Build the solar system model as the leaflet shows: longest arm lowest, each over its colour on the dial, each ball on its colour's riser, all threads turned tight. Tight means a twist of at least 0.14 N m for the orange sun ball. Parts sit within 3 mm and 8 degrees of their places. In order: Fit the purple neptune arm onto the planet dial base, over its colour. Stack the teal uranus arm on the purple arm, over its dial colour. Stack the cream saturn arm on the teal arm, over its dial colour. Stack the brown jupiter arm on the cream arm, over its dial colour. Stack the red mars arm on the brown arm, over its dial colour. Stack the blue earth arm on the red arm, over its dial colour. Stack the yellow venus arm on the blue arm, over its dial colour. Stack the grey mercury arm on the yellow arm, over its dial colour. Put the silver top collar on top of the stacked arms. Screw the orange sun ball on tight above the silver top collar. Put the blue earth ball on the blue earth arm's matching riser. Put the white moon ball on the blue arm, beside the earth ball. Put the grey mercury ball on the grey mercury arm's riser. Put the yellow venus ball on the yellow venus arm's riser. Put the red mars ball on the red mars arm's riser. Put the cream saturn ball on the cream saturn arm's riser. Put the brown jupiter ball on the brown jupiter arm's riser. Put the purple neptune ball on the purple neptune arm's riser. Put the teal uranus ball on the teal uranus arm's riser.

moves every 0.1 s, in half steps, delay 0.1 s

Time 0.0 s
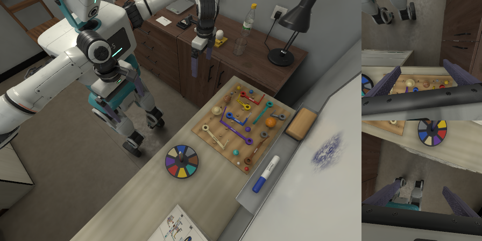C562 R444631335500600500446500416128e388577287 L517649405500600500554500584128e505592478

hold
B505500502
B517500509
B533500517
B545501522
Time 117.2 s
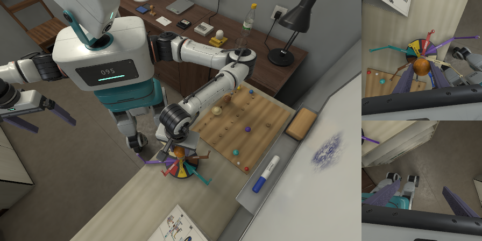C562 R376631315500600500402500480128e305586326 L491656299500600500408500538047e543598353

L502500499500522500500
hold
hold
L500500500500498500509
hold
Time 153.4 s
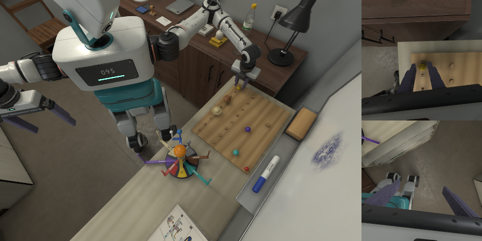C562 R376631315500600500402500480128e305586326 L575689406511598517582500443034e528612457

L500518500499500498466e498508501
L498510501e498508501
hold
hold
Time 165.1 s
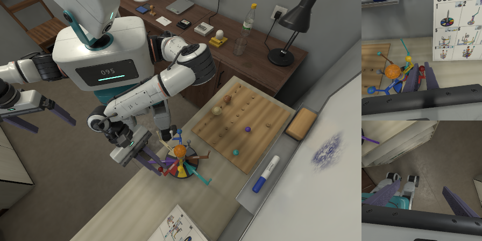C562 R376631315500600500402500480128e305586326 L476648279555574462442500418018e506577332

L499514503
L500512500
L502512499
L502512499
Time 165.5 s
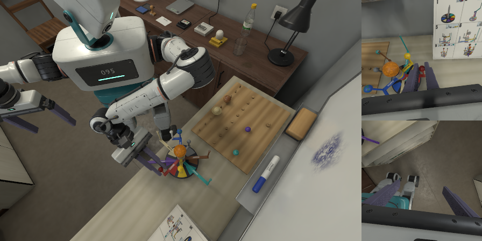C562 R376631315500600500402500480128e305586326 L475652279555574462443500418018e505579331

L500510500
hold
hold
hold
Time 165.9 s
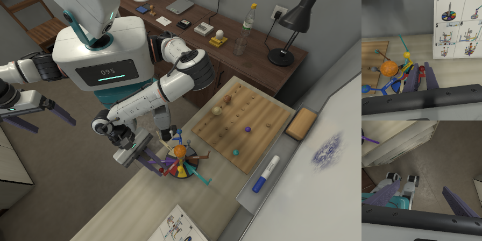C562 R376631315500600500402500480128e305586326 L476654279555574462443500418018e505580330

L500500500501500502510
hold
L500500500500500500500
hold
L500490500
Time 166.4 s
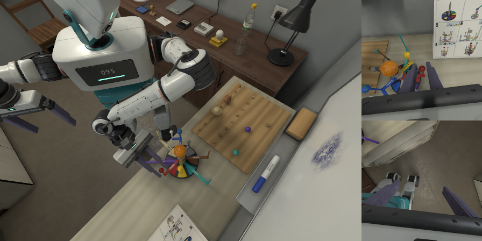C562 R376631315500600500402500480128e305586326 L476654279554575462443500418028e505580330

L500474500
L511456512502498504500
L531444533505494509500
L550450557510488515500
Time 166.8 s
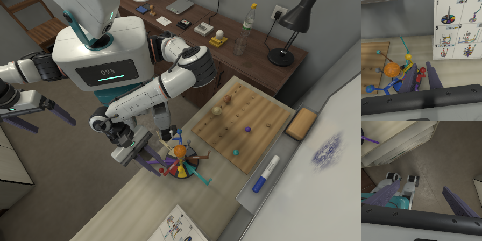C562 R376631315500600500402500480128e305586326 L476650279554575462443500418028e507577332

L567472580513484520500e588486564
L575494591514484522500
L575510596515482524500
L575522596515482524500
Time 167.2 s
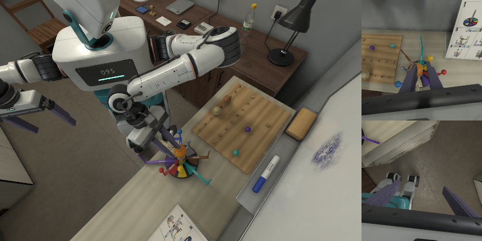C562 R376631315500600500402500480128e305586326 L490641296545585474451499413028e526575346

L573528595513482525500
L570532594513482525537
L568536595512482523500e571560618
L568540595510482524500e556570629
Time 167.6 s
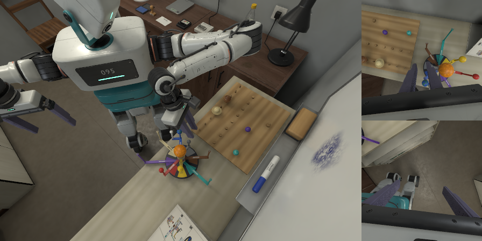C562 R376631315500600500402500480128e305586326 L504646314532593485462499408028e547585368

L566544594510484524500
L564550595509484522500
L563554593508484523500
L559558591508484523500
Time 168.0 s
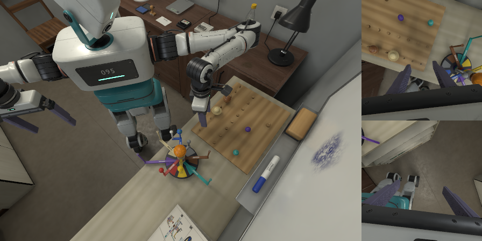C562 R376631315500600500402500480128e305586326 L521656338514599496475499403065e557604398

L558564589507484521500
L553570583506486520500
L546576575505488518500e448536602
L534570557504492512500e458508579
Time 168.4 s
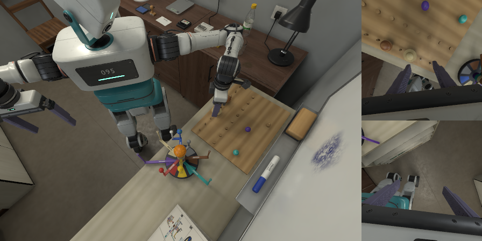C562 R376631315500600500402500480128e305586326 L533670357496600500487499401065e550623428

L519554531503494505500
L507532510
L504514503
hold
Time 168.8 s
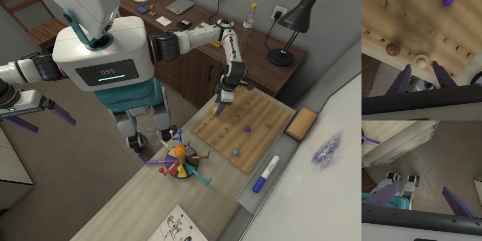C562 R376631315500600500402500480128e305586326 L538682365489599501491500400065e544624438

hold
hold
L499506498
L499514498
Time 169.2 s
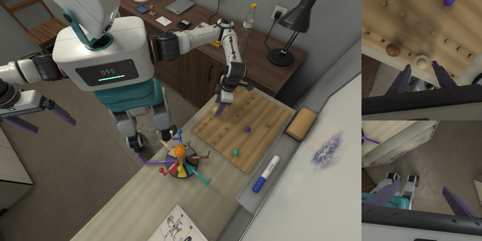C562 R376631315500600500402500480128e305586326 L538683365489599501491500400065e544624439

L500524500
L500532500
L500526500
L500518500498500501460
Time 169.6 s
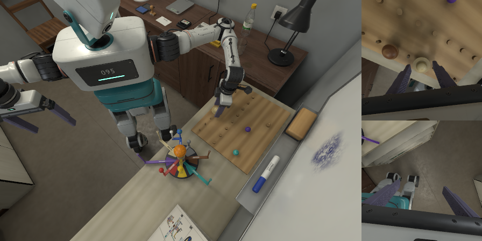C562 R376631315500600500402500480128e305586326 L538689365489599501491500400065e544624439

L498508501498500501460
L498502501500500500460
L500500500
hold
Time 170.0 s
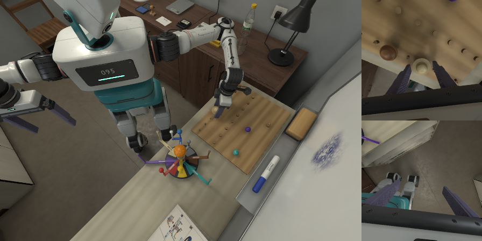C562 R376631315500600500402500480128e305586326 L537690365489599501491500400065e543624439

hold
hold
L500500500500500500460
L500496500500500500490e498508501
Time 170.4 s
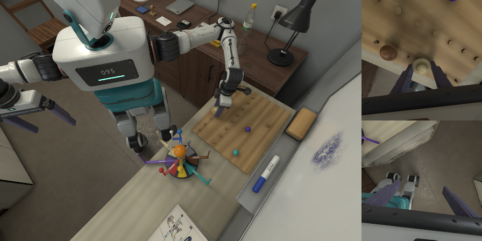C562 R376631315500600500402500480128e305586326 L538690365489599501491500400053e544624439

L500482500500500500490
L496466497500500500490
L475442486
L451424472
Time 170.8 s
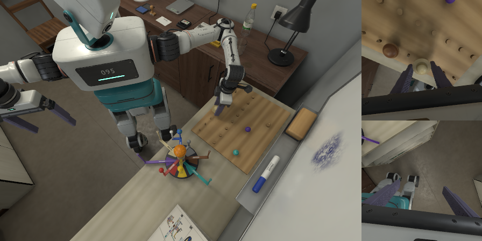C562 R376631315500600500402500480128e305586326 L537686364489599501491500400053e544624439

L430424462e537484437
L418432455e543474423
L409440451e544458402
L403446449
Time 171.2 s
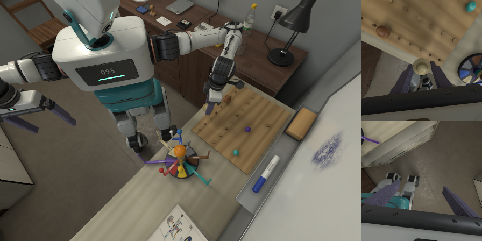C562 R376631315500600500402500480128e305586326 L521668355490600501491500400053e551620426

L402450448
L400454448
L399456449
L396460449e484424375
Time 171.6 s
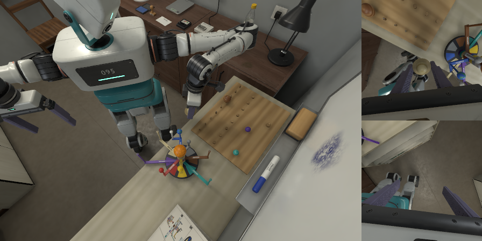C562 R376631315500600500402500480128e305586326 L499658344490600501491500400053e557606400

L393464448e467420377
L395466447
L396474449
L403484454
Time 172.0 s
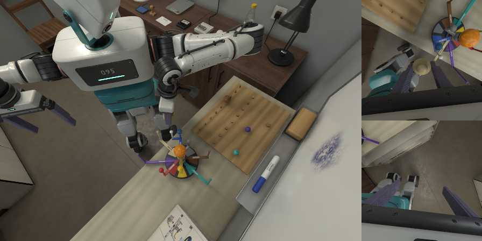C562 R376631315500600500402500480128e305586326 L477650333490600501491501400053e550590372

L430498467
L458508479
L481508490
L495504496498500501500
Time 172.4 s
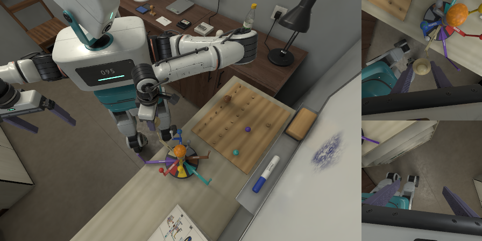C562 R376631315500600500402500480128e305586326 L463650327490599501491500400053e540584356

Le497492504
hold
hold
L503504492
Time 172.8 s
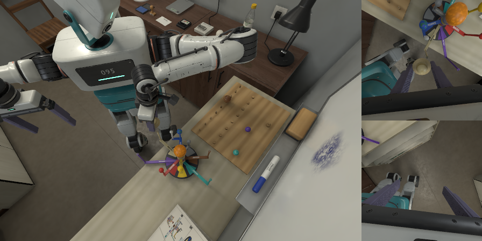C562 R376631315500600500402500480128e305586326 L463650327489599501491500400053e540583356

L507508483
L509510479
L511510478
L509510484
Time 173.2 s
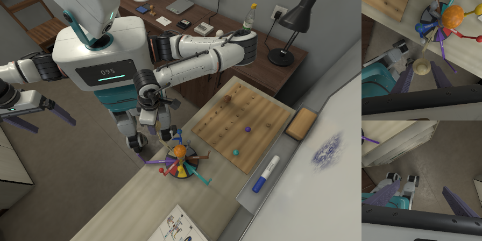C562 R376631315500600500402500480128e305586326 L465652323489599501491500400053e540584355

L506510490
L502510495
L499510498
L500512500
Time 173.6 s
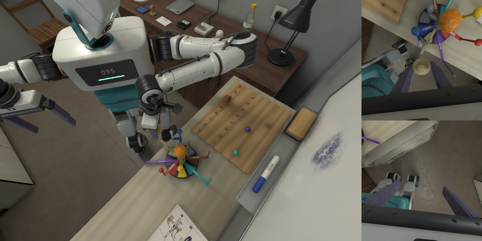C562 R376631315500600500402500480128e305586326 L466654321489599501491500400053e540586355

L500512500
L500512500
L500510500
L500506500
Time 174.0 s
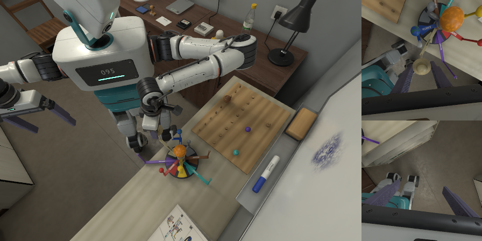C562 R376631315500600500402500480128e305586326 L466656321489599501491500400053e540587354

hold
hold
L500500500500500500510
hold
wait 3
